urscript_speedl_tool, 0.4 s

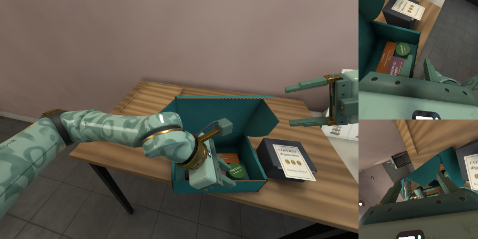R 298 227 300, -82 48 32, 41 87 -27, 92. L 119 340 170, 71 71 0, 0 0 -100, 30. Base. Head 14 42. Camera 456, 0 67 74, 100 0 0

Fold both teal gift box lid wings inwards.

speedl(in_tool([0.000, 0.000, 0.000, 0.00, 0.00, 0.00]), a=5) # right
rq_move(42) # right
speedl(in_tool([-0.032, -0.008, 0.087, 0.00, 0.00, 0.00]), a=5) # left
rq_move(184) # left
set_base([0.000, 0.000, 0.000])
set_head([0.00, 0.00])
